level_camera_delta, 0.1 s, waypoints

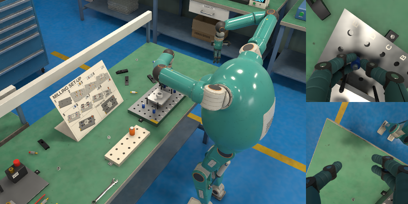R 439 1152 1765, -1 100 0, -4 0 -100, 56, tips 0 -37 145, 12 35 147, -12 35 146. L 94 1256 1603, -5 100 1, 100 5 -8, 6, tips 0 13 145, 12 -9 146, -12 -12 146. Base. Camera 1311, 1 66 75, 100 -1 0

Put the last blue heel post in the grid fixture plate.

R500500499t500500500i500501500m500501500 L500507500500500500494t500488495i500508497m500509496 B500500500
